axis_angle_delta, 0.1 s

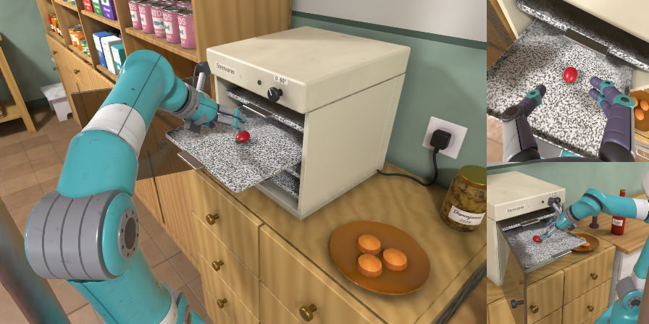R 367 133 1078, 76 7 -65, 27 -94 21, 61, tips 0 -38 122, 10 37 123, -10 37 123. Camera -60 -335 1400, 60 58 -55, 68 -73 -3

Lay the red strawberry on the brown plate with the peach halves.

position: 1.0 -0.3 -0.1; rotation: 0.83 -0.06 -0.56 3.6; gripper: 6.1; thumb: 0.0 0.0 0.0; index: 0.0 0.1 0.0; middle: 0.0 0.1 0.0
